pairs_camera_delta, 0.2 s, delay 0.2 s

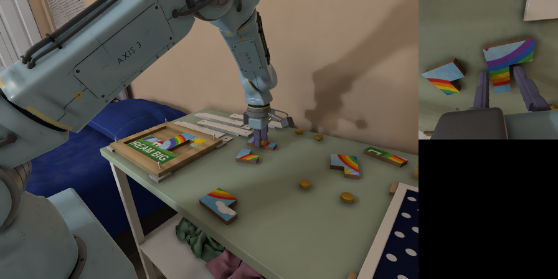R 151 9 703, 9 90 42, 57 -39 72, 38. Base. Camera 341, -10 -90 -42

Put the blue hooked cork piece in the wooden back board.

position x=+1 y=+0 z=+2 rotation rx=+0.2 ry=+0.2 rz=-0.4 grip=-14 | base forward=+0 left=+0 turn_left=+0.0
